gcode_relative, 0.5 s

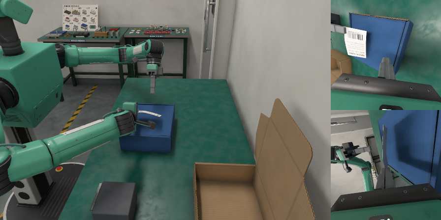R 566 -72 151, 0 93 -38, -1 -38 -93, 0. L 610 111 158, 0 -50 -87, 0 87 -50, 0. Base. Camera 782 -896 687, -9 84 -53, 99 10 -1

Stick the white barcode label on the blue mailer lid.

T1 G91 G1 X-9.3 Y-1.8 Z-42.4 A6.8 B-0.1 C0.1 S0.0
T2 G91 G1 X27.1 Y-95.0 Z-29.9
